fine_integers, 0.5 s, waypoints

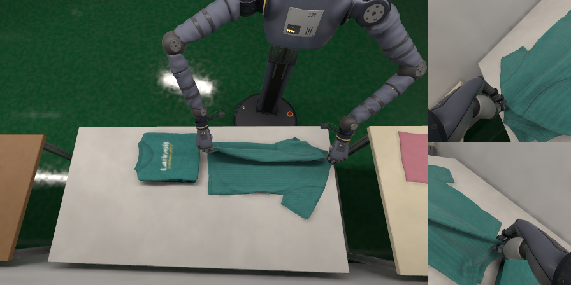R 538 -309 933, 7 12 -99, 96 25 9, 0, tips 16 46 124, 22 57 127, 3 48 126, -13 47 122, -28 48 109. L 479 289 899, 5 0 -100, -100 1 -5, 0, tips 14 -42 125, 23 -53 126, 7 -48 125, -12 -47 122, -27 -49 109. Base. Camera 909 -145 2107, -32 -12 -94, -19 98 -6
53833,-30895,93254,-19049,-24633,-2109,0,1608,4556,12425,2152,5695,12714,280,4818,12551,-1268,4709,12181,-2791,4840,10921,47948,28944,89885,-21868,22053,-560,0,1447,-4224,12454,2263,-5267,12640,698,-4794,12472,-1242,-4689,12189,-2716,-4873,10944,0,0,0

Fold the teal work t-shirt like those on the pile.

55720,-30624,90817,-19142,-24512,-1744,2,2093,8254,10193,1869,2981,11512,534,3658,11873,-1271,4713,12184,-2788,4841,10923,50564,29389,86889,-22122,22299,-55,4,2034,-8165,10132,1820,-2658,11331,515,-3918,11919,-1242,-4756,12172,-2752,-4911,10941,0,0,0
